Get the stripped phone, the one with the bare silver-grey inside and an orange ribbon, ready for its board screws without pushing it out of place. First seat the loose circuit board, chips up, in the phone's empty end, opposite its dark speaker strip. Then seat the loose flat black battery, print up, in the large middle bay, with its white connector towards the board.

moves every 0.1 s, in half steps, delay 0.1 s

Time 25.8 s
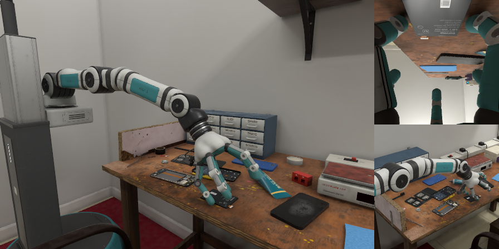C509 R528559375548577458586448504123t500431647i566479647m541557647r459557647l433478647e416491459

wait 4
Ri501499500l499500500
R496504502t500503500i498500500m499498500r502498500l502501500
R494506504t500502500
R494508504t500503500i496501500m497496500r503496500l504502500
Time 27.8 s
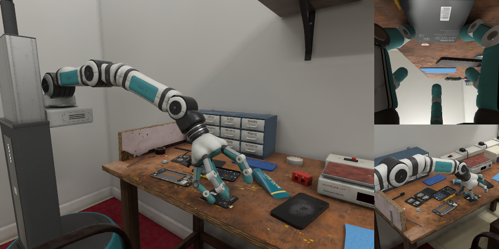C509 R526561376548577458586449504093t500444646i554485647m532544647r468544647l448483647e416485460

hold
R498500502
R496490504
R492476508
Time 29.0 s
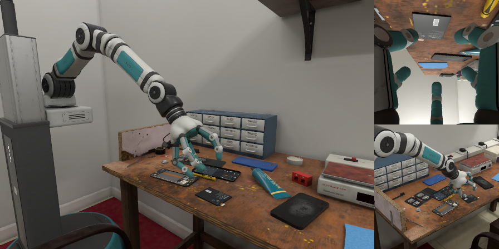C509 R510551394551577461585448509084t500449646i548484647m529541647r471540647l452484647e407449468

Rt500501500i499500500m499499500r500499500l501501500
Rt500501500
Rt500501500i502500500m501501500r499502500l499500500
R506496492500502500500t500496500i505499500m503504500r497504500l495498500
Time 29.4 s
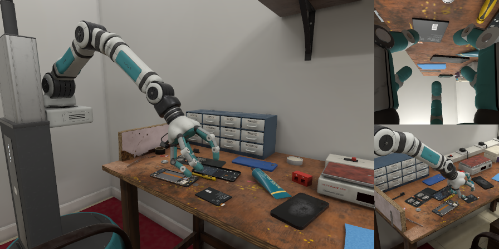C509 R510551394551577462585448508082t500450646i547485647m529539647r471539646l453485647e407450468

R517490479500506502500t500492500i508497500m505507500r495507500l492497500
R530496464502510504500t500490500i510497500m506509500r494509500l490497500
R541504452504514504500t500489500i511496500m507510500r493509500l489496500
R541512450504514504500t500489500i511496500m507510500r493510500l489496500
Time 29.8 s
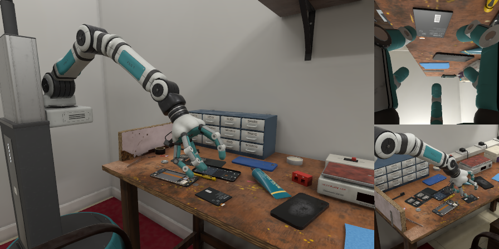C509 R515550388547579460586450503100t500441647i555482647m534547647r466547647l445482647e411460465

R536516456502512504500t500490500i510497500m506509500r494509500l490497500
R530518464500510502500r496506500
R523520473500506500500
R515518481500502500500m501501500
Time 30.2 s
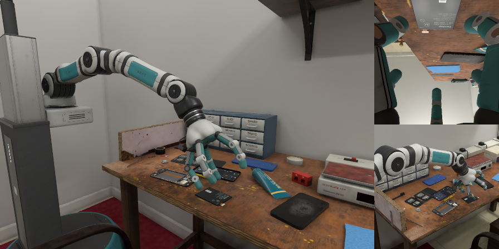C509 R523554378541581458588452494123t500430647i566479647m541556647r459556647l434479647e416480461

hold
R502502500
hold
hold
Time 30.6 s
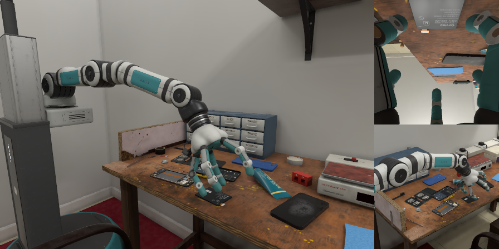C509 R524556376541581458588453494124t500430647i566479647m541557647r459557647l433479647e417486460

R498502500
R498506500
R498510502
R498510502
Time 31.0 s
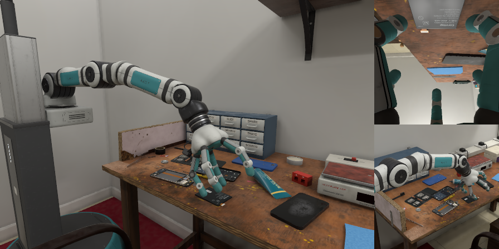C509 R524557376541581458588453494124t500430647i566479647m541557647r459557647l433479647e417487460

R498510502
R498510502
R498510502
R498508502
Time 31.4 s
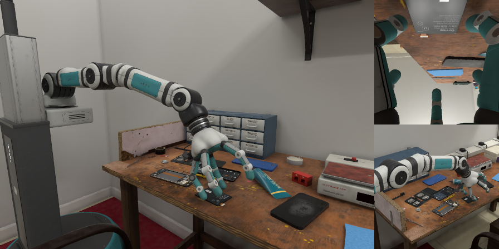C509 R524559376541581458588452494124t500430647i566479647m541557647r459557647l433479647e417488460

R498506502
R498504502
R496506502
R496506502
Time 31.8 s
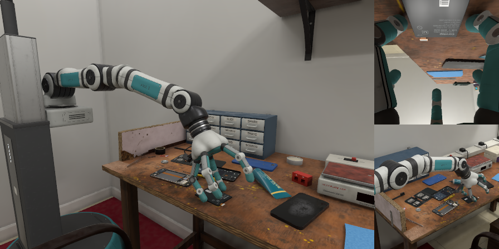C509 R524560376541581458588452494124t500430647i566479647m541557647r459557647l433479647e417489460

R498508502500502500500
R498500502500500500500
Rt500498500i501499500
hold
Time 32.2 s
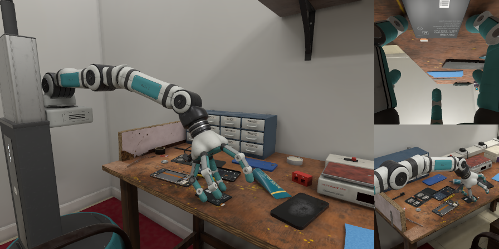C509 R524560376541581458588453494124t500430647i566479647m541557647r459557647l433479647e417488460

Rt500499500
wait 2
R498504502t500503500i498500500m499498500r502498500l502500500
R496506504i497501500m498497500r502497500l503501500
R494508504t500504500i495501500m497496500r503496500l505501500
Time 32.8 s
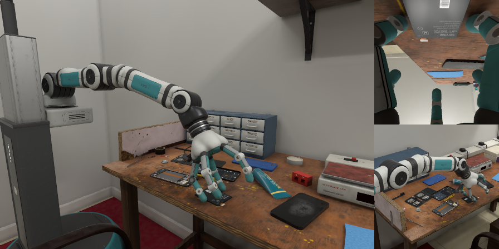C509 R524560377541581458588453494120t500432647i565480647m540556647r460555647l435479647e417488460

R494508504t500503500i495501500m497496500r503496500l505501500
R494508506500502498500t500502500r502496500l504501500
R496508506t500502500i496501500m498497500r502497500l503501500
R496508506t500502500i496501500m498497500r502497500l503501500
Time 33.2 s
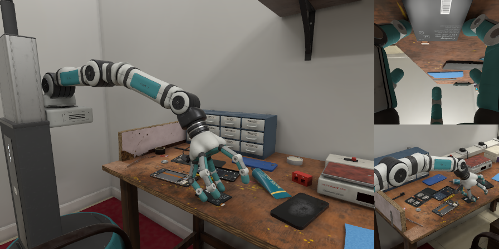C509 R523561377541581457588452493110t500437646i560481647m537552647r463551647l440480647e417485461

R496508506t500502500m498497500r502497500l504502500
R496508506t500502500i496501500m498497500r502497500l504502500
R496508504500500500500t500503500i496501500m497496500r503496500l505502500
R498506504t500503500i495501500m497495500r503495500l505502500
